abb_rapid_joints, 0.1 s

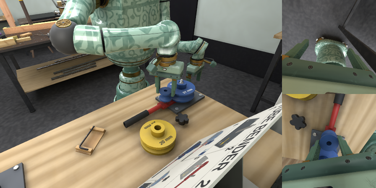R joints 71 49 -79 108 -141 105 -82, 443 -226 900, 0 1 -100, -96 -29 0, 49. L joints 14 -3 -21 96 48 -131 69, 395 114 754, 0 0 -100, 0 -100 0, 110. Torso joints 346. Base. Camera 739 -648 1252, -58 57 -58, 73 68 -6
T_ROB_R: MoveAbsJ [71.1,48.7,-79.2,108.0,-140.8,104.5,-81.9], vmax, fine, tool0;
T_ROB_R: g_MoveTo 48.6;
T_ROB_L: MoveAbsJ [13.7,-2.9,-20.5,96.4,47.7,-131.3,68.6], vmax, fine, tool0;
T_ROB_L: g_MoveTo 110.0;
Set_torso [345.8];
Set_base [0.0,0.0,0.0];

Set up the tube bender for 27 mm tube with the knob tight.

T_ROB_R: MoveAbsJ [69.6,48.0,-79.6,106.7,-141.5,102.6,-81.4], vmax, fine, tool0;
T_ROB_R: g_MoveTo 38.7;
Set_base [0.0,-0.1,0.0];
